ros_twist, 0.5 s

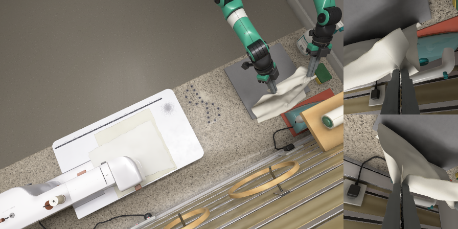R 471 -106 946, 54 31 -78, -50 86 0, 2. L 476 81 935, 59 -21 -78, 34 94 0, 2. Base. Camera 573 -632 1944, -19 9 -98, 44 90 0

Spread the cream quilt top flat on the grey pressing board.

right_twist: {linear: {x: -0.160, y: 0.013, z: -0.120}, angular: {x: -0.13, y: 0.25, z: -0.04}}
right_gripper: {position: 0.002}
left_twist: {linear: {x: -0.132, y: 0.007, z: -0.085}, angular: {x: 0.10, y: 0.27, z: 0.02}}
left_gripper: {position: 0.004}
cmd_vel: {linear: {x: 0.000, y: 0.000}, angular: {z: 0.000}}
